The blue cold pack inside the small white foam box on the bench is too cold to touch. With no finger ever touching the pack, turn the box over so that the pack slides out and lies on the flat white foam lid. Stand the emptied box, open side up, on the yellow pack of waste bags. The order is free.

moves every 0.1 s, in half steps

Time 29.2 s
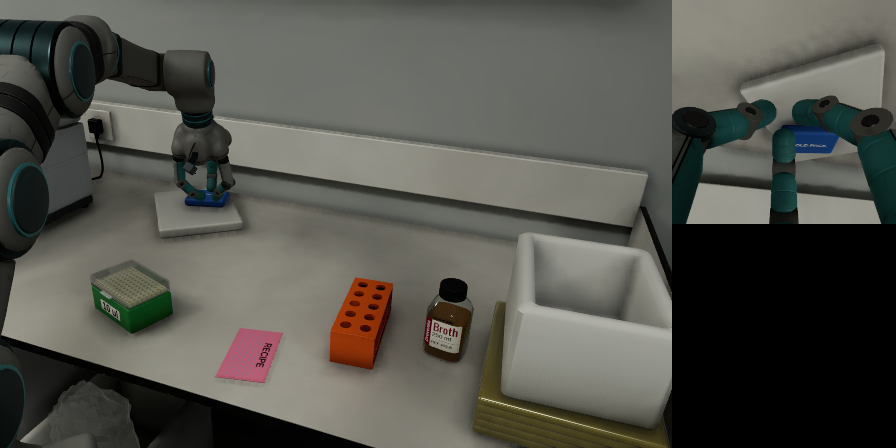C525 R433612536499595532414483547018t500482679i516509679m484509679e418527409

R449542562504486500500
R458534551504488500500
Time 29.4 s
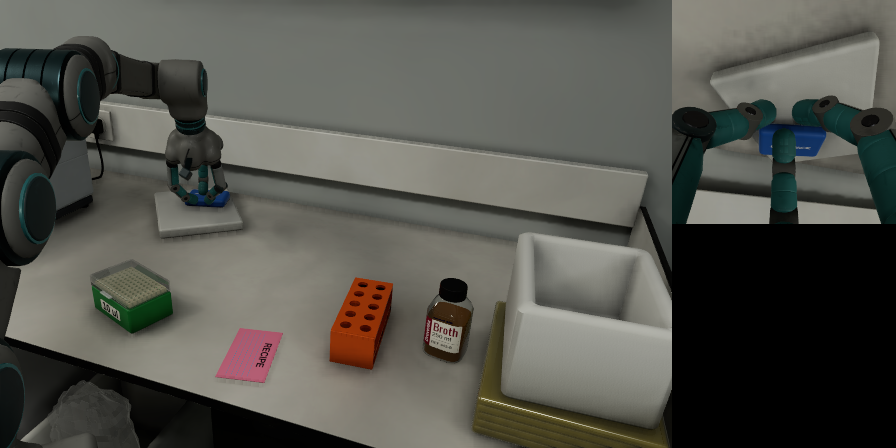C525 R427617543498594533411483543018t500482679i516509679m484509679e416536414

R478520529503492499500
R493506510
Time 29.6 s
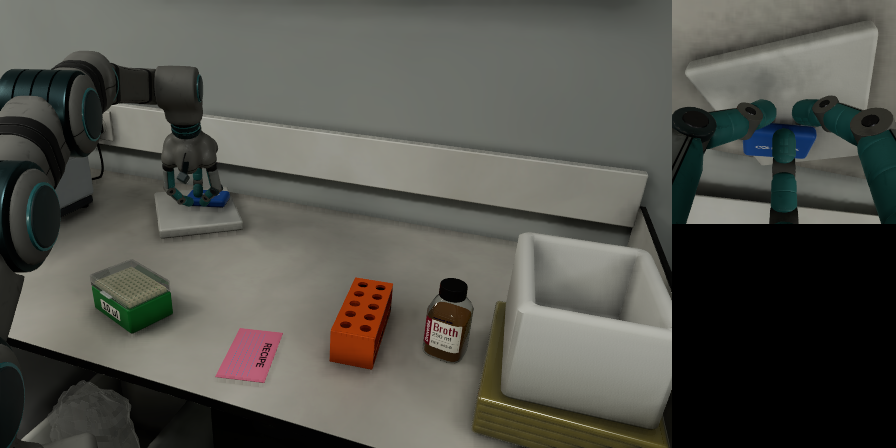C525 R424620546497594533410483540018t500482679i516510679m484509679e415541417

hold
hold
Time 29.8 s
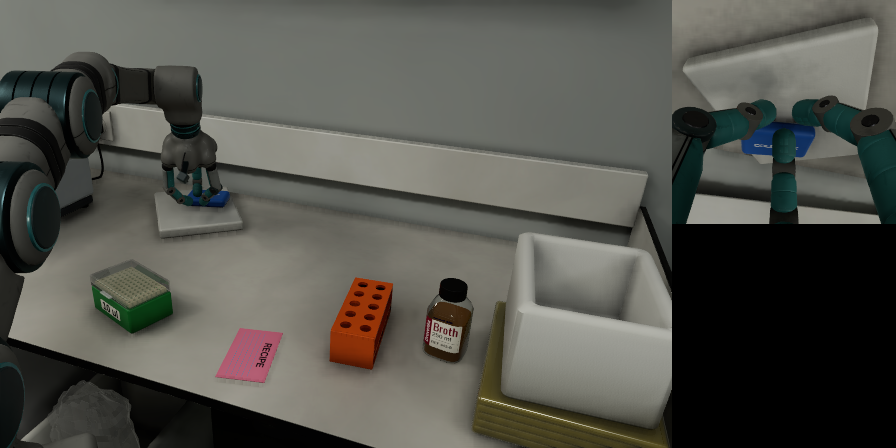C525 R424619547497594534410483539018t500482679i516510679m484509679e415541417

R500516500
R500530500
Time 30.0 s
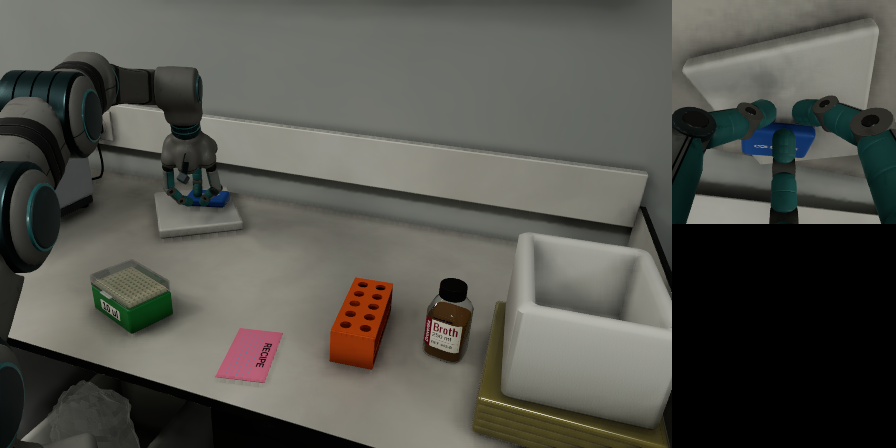C525 R424620547497594534410483539018t500482679i516510679m484509679e415541417

R501540498
R500536500
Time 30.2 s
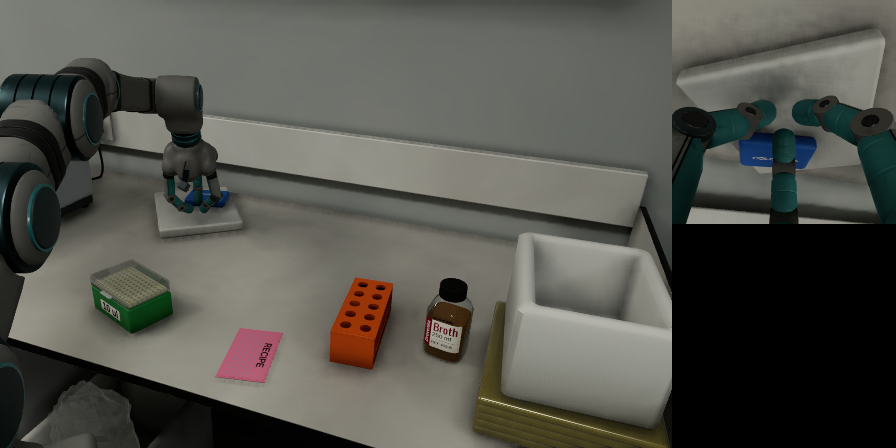C525 R424625547497594534410483539018t500482679i516510679m484509679e415542418

R500530500
R500522500
